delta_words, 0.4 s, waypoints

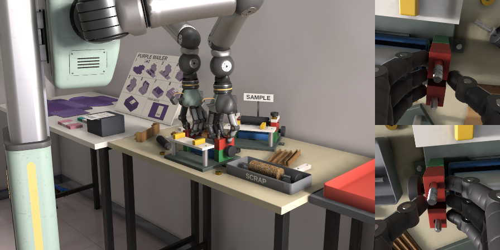R 114 399 1391, 4 100 -2, -66 4 75, 19, tips 0 -20 144, 23 17 146, 0 17 146, -23 17 147. L 11 402 1505, 3 100 -4, -68 5 73, 20, tips 0 19 144, 23 -18 147, 0 -18 146, -23 -18 146. Base. Camera 485, 0 25 97, 100 1 0

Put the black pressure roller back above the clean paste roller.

R left 1 up 54 near 1 open 16t500493501i500508500m500508500r500508500 L up 60 open 15t500508501i500492500m500493500r500493500 B500500500
